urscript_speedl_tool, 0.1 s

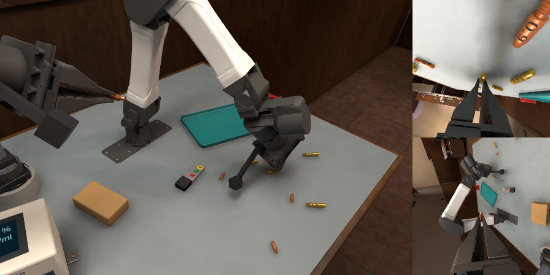R -117 203 334, 53 51 67, -24 86 -45, 6. L 199 513 544, 58 74 33, -50 1 86, 9. Camera 527, 3 62 78, 100 -5 0

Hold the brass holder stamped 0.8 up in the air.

speedl(in_tool([0.000, 0.000, 0.000, 0.00, 0.00, 0.00]), a=5) # right
rq_move(250) # right
speedl(in_tool([0.000, 0.000, 0.000, 0.00, 0.00, 0.00]), a=5) # left
rq_move(241) # left
